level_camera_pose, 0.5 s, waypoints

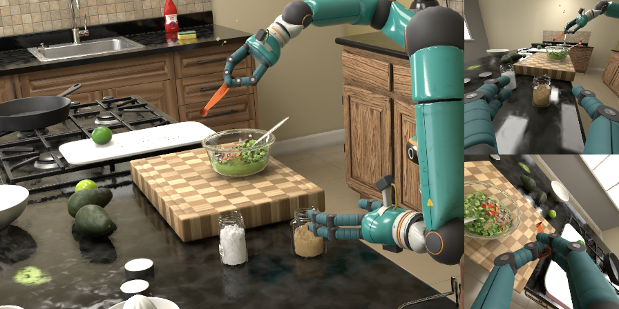R -32 369 1772, -74 58 -35, -67 -58 45, 0, tips 0 -1 142, 12 0 144, -12 4 146. L 148 491 1206, -57 10 82, 82 2 57, 99, tips 0 59 146, 12 -58 147, -12 -57 147. Camera 599, -2 30 96, 100 8 0
R492592693426558465433442545000t500500500i500500500m500500500 L537623551443510582582502557099t500500500i500500500m500500500

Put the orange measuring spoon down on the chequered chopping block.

R488600697420548465444462574000t500524483i500482489m500476486 L537623551443509582582502557100t500501500
